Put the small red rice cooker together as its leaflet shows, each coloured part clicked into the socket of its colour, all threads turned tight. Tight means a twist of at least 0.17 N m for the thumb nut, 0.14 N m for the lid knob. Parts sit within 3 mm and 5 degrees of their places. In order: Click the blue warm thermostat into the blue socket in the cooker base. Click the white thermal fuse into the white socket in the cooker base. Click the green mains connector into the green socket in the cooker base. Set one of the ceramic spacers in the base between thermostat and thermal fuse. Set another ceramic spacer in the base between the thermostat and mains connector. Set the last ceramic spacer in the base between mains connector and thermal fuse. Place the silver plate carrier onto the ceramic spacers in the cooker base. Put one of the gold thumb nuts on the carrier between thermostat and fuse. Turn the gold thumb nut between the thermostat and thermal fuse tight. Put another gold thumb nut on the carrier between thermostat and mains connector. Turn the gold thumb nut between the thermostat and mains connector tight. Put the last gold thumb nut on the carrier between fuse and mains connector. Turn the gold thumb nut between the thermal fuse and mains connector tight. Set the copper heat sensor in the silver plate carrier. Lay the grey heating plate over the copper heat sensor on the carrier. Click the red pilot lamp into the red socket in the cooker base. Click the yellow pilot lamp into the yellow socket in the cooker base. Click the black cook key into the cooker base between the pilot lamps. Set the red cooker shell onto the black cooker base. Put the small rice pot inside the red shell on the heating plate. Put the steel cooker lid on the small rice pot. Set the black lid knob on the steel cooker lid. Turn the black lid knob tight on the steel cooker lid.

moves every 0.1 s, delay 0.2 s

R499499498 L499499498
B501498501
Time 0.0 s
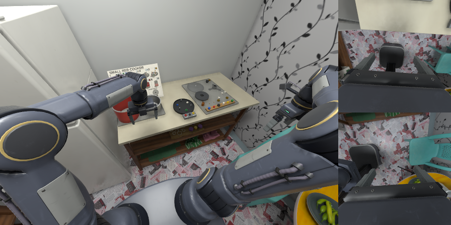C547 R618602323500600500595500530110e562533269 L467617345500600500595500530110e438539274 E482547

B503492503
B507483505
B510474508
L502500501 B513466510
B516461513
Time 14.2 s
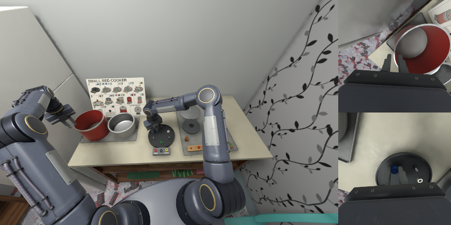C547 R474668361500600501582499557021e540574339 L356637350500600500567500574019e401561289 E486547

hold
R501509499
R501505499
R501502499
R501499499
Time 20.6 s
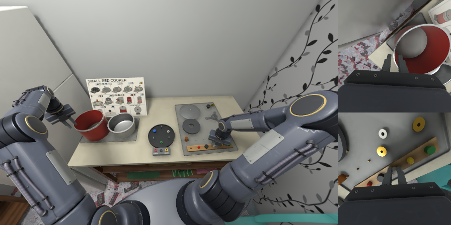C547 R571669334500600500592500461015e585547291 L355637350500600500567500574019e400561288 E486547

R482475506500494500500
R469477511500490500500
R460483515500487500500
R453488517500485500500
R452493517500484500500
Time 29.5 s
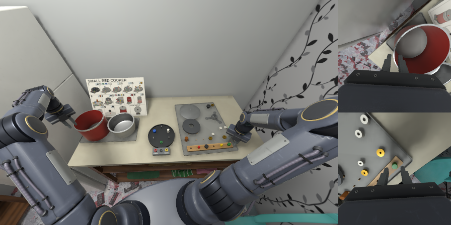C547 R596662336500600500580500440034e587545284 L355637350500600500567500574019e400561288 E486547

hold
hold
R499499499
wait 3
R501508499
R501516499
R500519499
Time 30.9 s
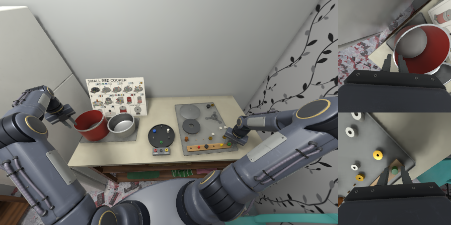C547 R596670336500600500580500440034e590549289 L355637350500600500567500574019e400561288 E486547

R500499499500501500467
hold
hold
hold
hold
hold
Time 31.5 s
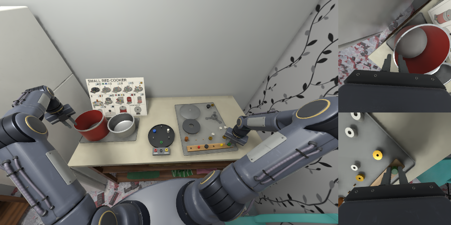C547 R596670336500600500580500439020e590549289 L355637350500600500567500574019e400561288 E486547

R500498499
R500494499
R499488499500499500500
R495481499500498500500
R489476500500496500500
R476477500500492500500
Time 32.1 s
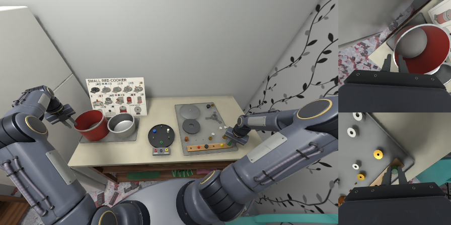C547 R596668336500600500580500440018e589548287 L355637350500600500567500574019e400561288 E486547

R463480500500488500500
R455485501500485500500
R452490501500484500500
R449494501500483500500
R447497501500482501500
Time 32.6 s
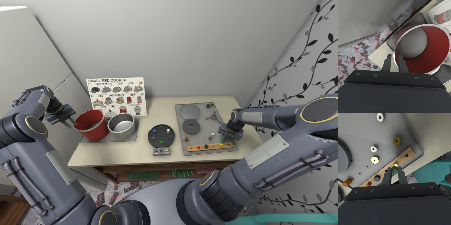C547 R581657337500600500589500455018e581541283 L356637350500600500567500574019e401561288 E486547

R447498501500482501500e502505513
R448498501500483501500e503507517
R447498501500483501500
R447499501500483500500
R447499501500482500500
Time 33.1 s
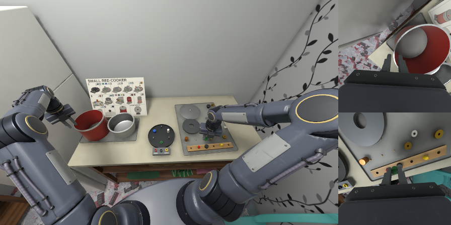C547 R552655338500600500599500486018e580542288 L356637350500600500567500574019e401561288 E486547

R447498501500482501500
R447498501500482501500
R447498501500482500500e484515537
R449498501500483500500e481516536
R452499501500484501500e478515533
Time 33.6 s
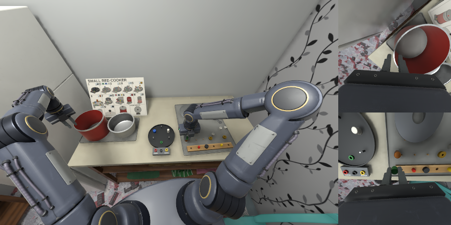C547 R524654339500600500598500520018e575548304 L356637350500600500567500574019e401561288 E486547

R454501501501485501500e475515530
R456503501501485500500
R459506501500486500500
R465509500500488501500
R476513500500492501500
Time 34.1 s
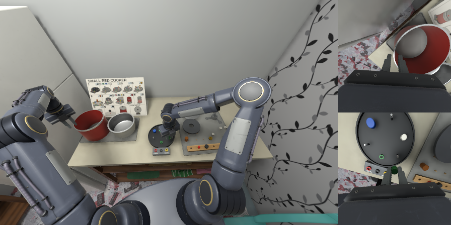C547 R497655340501600500588499548018e562556322 L356637350500600500567500574019e401561288 E486547

R489514500500496500500
R497509500
hold
hold
R501499499
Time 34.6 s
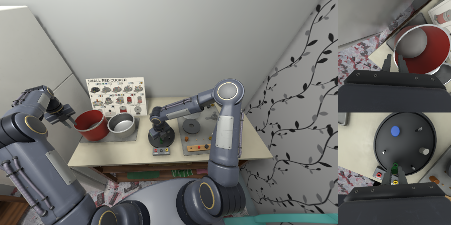C547 R486661340501600500580500559018e552562330 L356637350500600500567500574019e401561288 E486547

hold
R501499499
R502499499
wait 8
R501500500495500497500
R500500500491500494500
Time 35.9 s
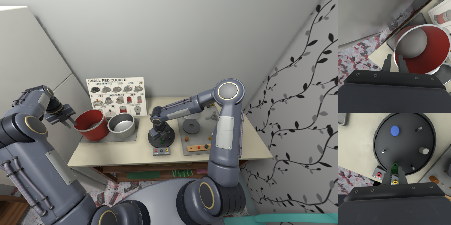C547 R486661340500600500580500559018e552562329 L356637350500600500567500574019e401561288 E486547

R500500500493500495500
R501499499
hold
R501499499
hold
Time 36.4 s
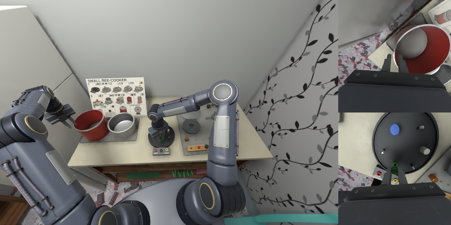C547 R486661340507599491581500559018e550565332 L356637350500600500567500574019e401561288 E486547

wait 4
R501507499
R502514499e498510507
R502514500e499510507
R501511500e498508505
R501507499
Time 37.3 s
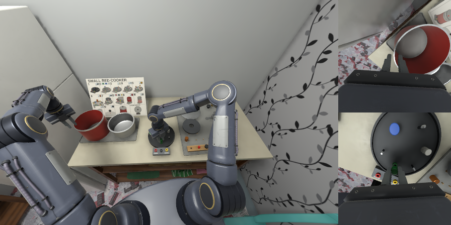C547 R486664340507599491581500559018e550567333 L356637350500600500567500574019e401561288 E486547

R501504499
hold
R500505499
hold
R501505499
hold
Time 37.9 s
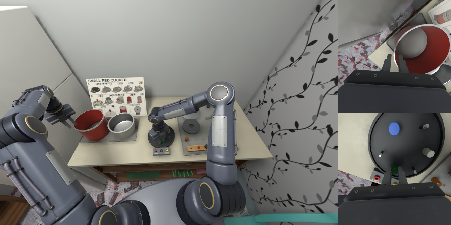C547 R486666340507599491581500559018e549568335 L356637350500600500567500574019e401561288 E486547

R501506499
R501509499
R501513499
R501516499
R501518499
R501518499
R501516499
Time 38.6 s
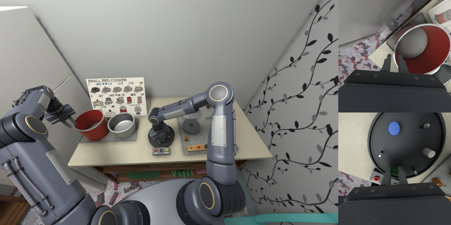C547 R486667341507599491581500559019e548569335 L356637350500600500567500574019e401562289 E486547

R501509499
hold
R501505499
R501502500
R500499500
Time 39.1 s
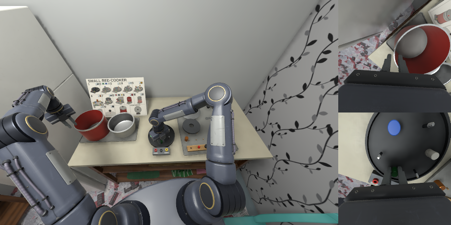C547 R486670340507599491580500559018e548570336 L356636350500600500567500574019e401561289 E486547

R500496500
hold
hold
hold
R501499499500500500500
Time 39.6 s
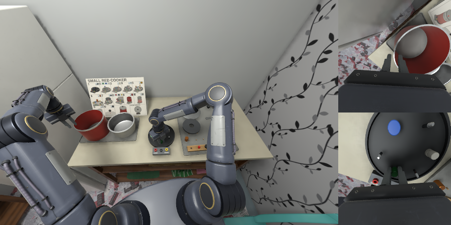C547 R486670340507599490581500559018e548570335 L356636350500600500567500574019e401561288 E486547

hold
hold
hold
R501499499500500500515
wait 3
R501496500
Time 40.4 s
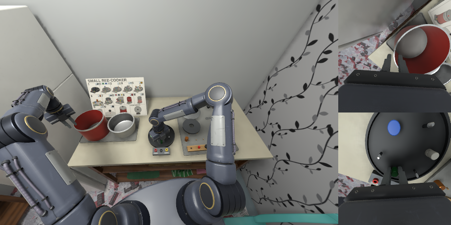C547 R486670340506599490581501559019e548570335 L356636350500600500567500574019e401561288 E486547

R501487500501500500500
R505477500501501500500
R517473502501505500500
R530474505501509500500
R539481506501512500500
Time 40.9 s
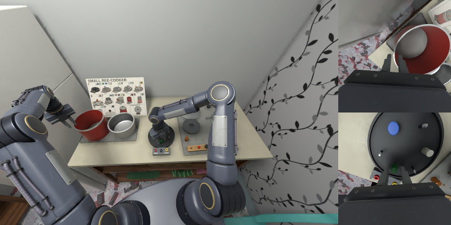C547 R487664340507599491581500559033e550566333 L356636350500600500567500574019e401561288 E486547

R545488507501514500500e535486477
R549494507502515500500e534488476
R551496508502516500500e531488474
R552498508502517500500
R552499508502517500500
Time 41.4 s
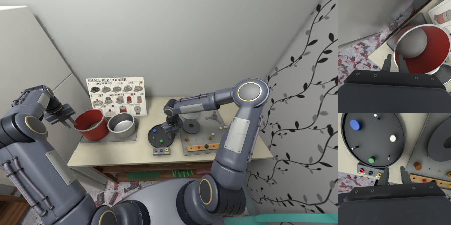C547 R508655344504600493592499539033e567556320 L356636350500600500567500574019e401561288 E486547

R552499508502516500500
R551499509502516500500
R552499509502516500500
R552499509502516500500e514496480
R550500508502515500500e513498484
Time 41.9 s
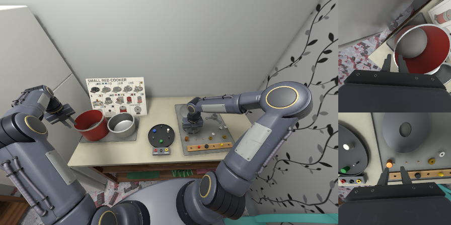C547 R536654349502600495600499508033e579550305 L356636350500600500567500574019e401561288 E486547

R547501507502515500500
R545502507502514500500
R543504507501513500500
R539507506501512500500
R532510505502510500500
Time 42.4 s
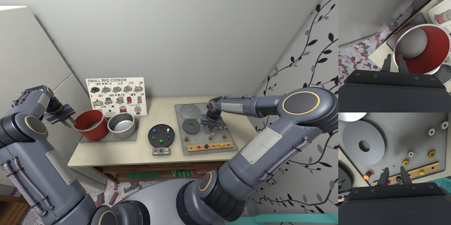C547 R563655354500600498598499480033e584548296 L356636350500600500567500574019e401561288 E486547

R518512502501506500500
R508511501
R503507500500501499500
R501503499
R500501499501500500500
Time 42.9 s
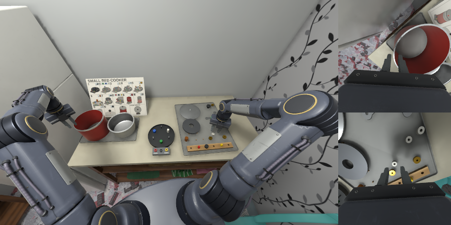C547 R576661356500600500594500465033e588551297 L355636350500600500567500574019e400561288 E486547

hold
hold
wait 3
R499499499
hold
hold
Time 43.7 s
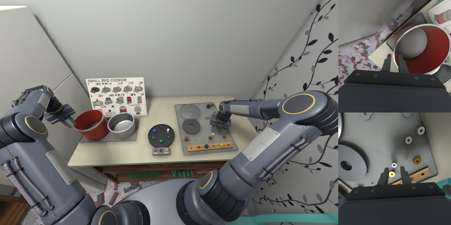C547 R577662356500600500594500465033e588552298 L355636350500600500567500574019e401561288 E486547

hold
R500506500
R499513500
R499517500e507512510
R500518499
R500517499
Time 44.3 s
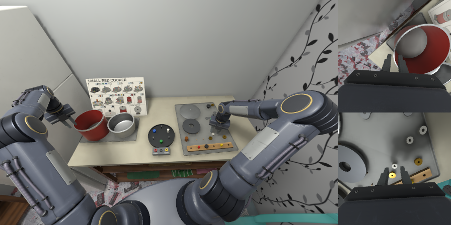C547 R576665356500600500594500465033e588553299 L355636350500600500567500574019e401561288 E486547

R500514499
R500507499
hold
hold
R500499499500500500468
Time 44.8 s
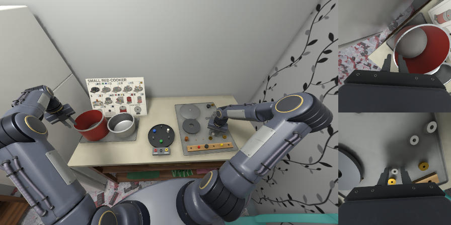C547 R576673356500600500594500465033e591557303 L355636350500600500567500574019e401561288 E486547

hold
hold
hold
hold
hold
hold
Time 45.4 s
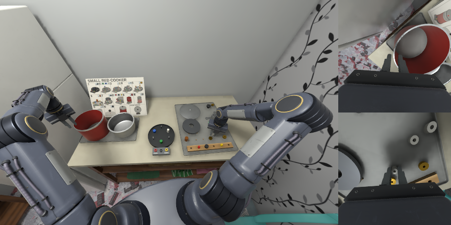C547 R576672356500600500594500465017e591557303 L355636350500600500567500574019e401561288 E486547

R500494499
R499487500
R493481500500498500500
R484478501500496500500
R471478503500492500500
R460481505500489500500
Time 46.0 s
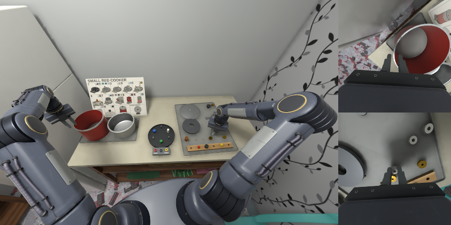C547 R575668356500600500594500466016e589555301 L355636350500600500567500574019e400561288 E486547

R452485506500487500500
R449489506500487500500
R448492506500486500500e490507520
R447493506500485501500
R447494506500485501500
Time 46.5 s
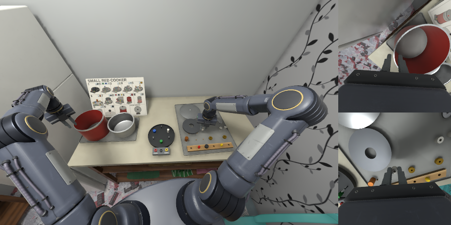C547 R553659360500600500599500485016e583552305 L356636350500600500567500574019e401561288 E486547

R447494507500486500500
R447494507500486500500
R447495506500486500500
R449495506500486501500e476514526
R450495506501486501500e475515524
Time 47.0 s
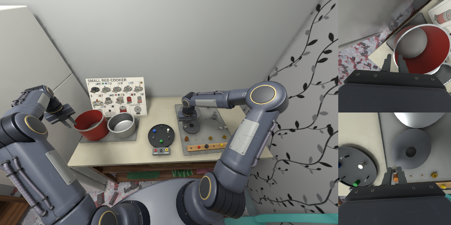C547 R524655364500600500599500513016e573557318 L356636350500600500567500574019e401561288 E486547

R453497506501487500500e472514522
R454498506500488500500e469515521
R457502505500489501500e470516519
R463506504500490501500e472516516
R476511503501493500500e480514512
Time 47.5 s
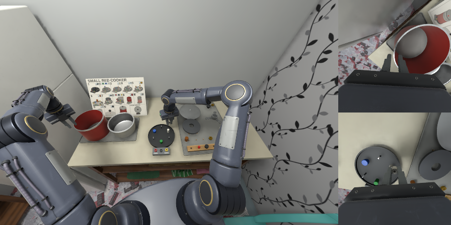C547 R497654367500600500593500538016e559564330 L356636350500600500567500574019e401561288 E486547

R488513501501496500500
R496509500
hold
R501499499
hold
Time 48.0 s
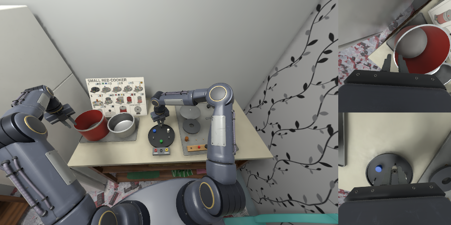C547 R485659369500600500588500548016e549570336 L356636350500600500567500574019e401561288 E486547

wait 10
R502500499
R503502499
R503504500
R502504500
R501504499
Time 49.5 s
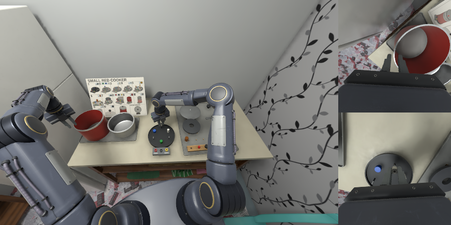C547 R485660369500600500588500548016e550570336 L356636350500600500567500574019e401561288 E486547

R501504499
R501504499
R501504499
R501505500
R500505500
